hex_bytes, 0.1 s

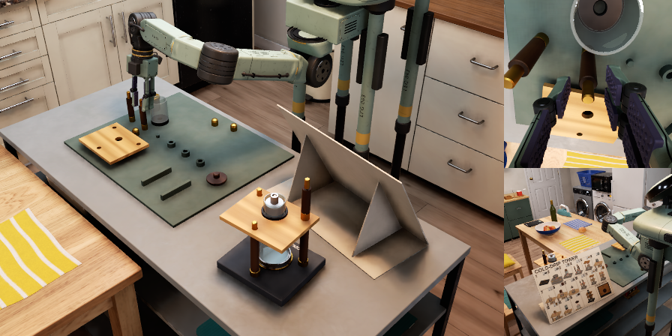R -355 921 1639, -11 98 -18, 85 0 -52, 38. Base. Camera 1828, -1 58 81, 100 1 0

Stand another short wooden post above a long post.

80E7FE840800800800AF9800800800
